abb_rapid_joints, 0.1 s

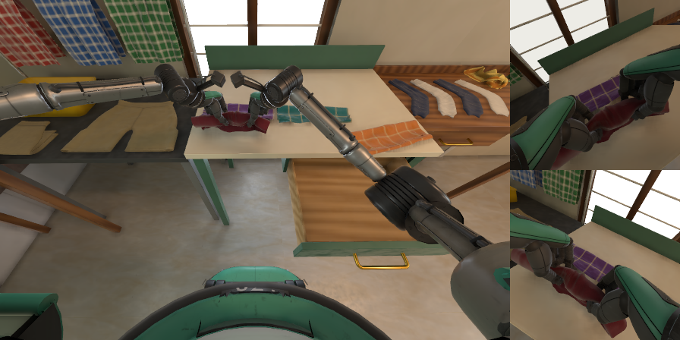R joints 55 16 -47 88 33 -73 48, 597 18 915, -3 30 -95, 100 10 0, 0, tips 16 37 124, 17 57 125, 6 45 63, -10 43 56, -22 42 51. L joints 98 45 -105 93 70 -39 60, 602 101 913, -3 -31 -95, -99 11 0, 0, tips 16 -41 123, 17 -56 124, 7 -45 63, -10 -43 56, -22 -42 51. Torso joints 252. Base. Head 0 48. Camera 128 0 1294, 58 0 -82, 0 -100 0
T_ROB_R: MoveAbsJ [55.5,16.3,-46.7,88.1,32.8,-72.8,47.5], vmax, fine, tool0;
T_ROB_R: g_MoveTo 0.0;
T_ROB_R: Set_thumb [16.2,37.0,123.7];
T_ROB_R: Set_index [16.5,57.0,125.0];
T_ROB_R: Set_middle [6.2,44.8,63.2];
T_ROB_R: Set_ring [-9.9,42.8,55.9];
T_ROB_R: Set_little [-21.8,41.7,51.1];
T_ROB_L: MoveAbsJ [98.4,44.6,-104.6,93.2,70.4,-39.2,59.6], vmax, fine, tool0;
T_ROB_L: g_MoveTo 0.0;
T_ROB_L: Set_thumb [15.8,-41.0,123.2];
T_ROB_L: Set_index [16.8,-56.4,124.2];
T_ROB_L: Set_middle [6.5,-45.0,63.2];
T_ROB_L: Set_ring [-10.5,-42.6,55.7];
T_ROB_L: Set_little [-22.1,-42.0,51.1];
Set_torso [251.6];
Set_base [0.0,0.0,0.0];
Set_head [0.1,48.1];

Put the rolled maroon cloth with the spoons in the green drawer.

T_ROB_R: MoveAbsJ [56.3,16.1,-46.3,88.4,33.6,-74.1,47.3], vmax, fine, tool0;
T_ROB_R: Set_thumb [16.1,46.0,120.7];
T_ROB_R: Set_index [18.0,47.6,121.9];
T_ROB_R: Set_ring [-10.1,42.9,55.8];
T_ROB_R: Set_little [-21.2,40.8,51.4];
T_ROB_L: MoveAbsJ [99.3,45.0,-104.0,93.8,71.4,-40.3,59.1], vmax, fine, tool0;
T_ROB_L: Set_thumb [16.8,-54.0,118.2];
T_ROB_L: Set_index [18.3,-44.3,119.8];
T_ROB_L: Set_middle [6.5,-45.0,62.2];
T_ROB_L: Set_ring [-10.7,-42.6,55.8];
T_ROB_L: Set_little [-21.4,-41.2,51.4];
